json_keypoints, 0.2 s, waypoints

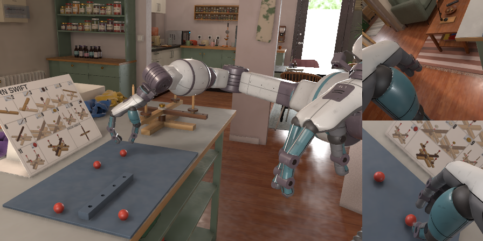R 702 -594 927, -1 -1 -100, 85 -53 0, 27, tips 22 34 152, 33 81 154, 9 81 154. L 586 139 1089, 0 0 -100, -100 0 0, 119, tips 21 14 152, 30 -130 154, 6 -130 154. Base. Camera 1025 494 1331, -43 -86 -28, -90 44 3
{"right": {"points": [702.7, -593.5, 1047.0, 682.0, -581.9, 927.1, 721.5, -606.5, 926.9], "thumb": [21.8, 34.4, 152.4], "index": [33.3, 81.2, 154.0], "middle": [9.1, 81.4, 153.8]}, "left": {"points": [586.2, 138.5, 1208.6, 516.6, 138.5, 1088.7, 655.6, 138.6, 1088.5], "thumb": [21.5, 13.6, 151.9], "index": [29.9, -129.6, 153.6], "middle": [5.8, -130.1, 154.5]}, "base": [0.0, 0.0, 0.000]}

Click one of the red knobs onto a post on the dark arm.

{"right": {"points": [706.3, -592.1, 1036.6, 685.4, -579.5, 916.5, 727.7, -605.9, 916.7], "thumb": [21.7, 32.3, 153.5], "index": [33.2, 83.0, 154.8], "middle": [9.1, 83.2, 155.1]}, "left": {"points": [585.2, 138.0, 1209.3, 515.6, 138.0, 1089.3, 654.6, 138.0, 1089.2]}, "base": [-0.1, 0.0, 0.000]}
